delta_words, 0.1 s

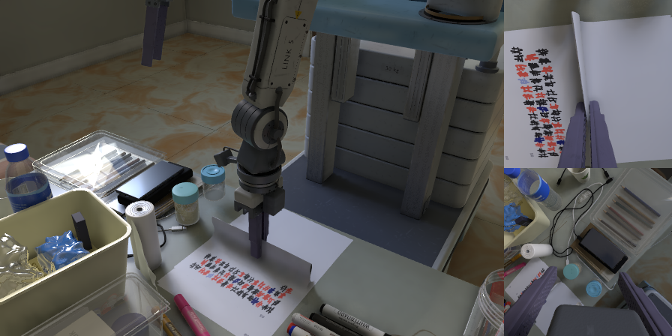R -182 259 802, -20 96 -20, -2 20 98, 80. L 10 536 593, 0 100 0, 62 0 79, 5. Camera 561, 0 53 85, 100 0 0

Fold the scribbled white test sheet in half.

L up 2 close 3
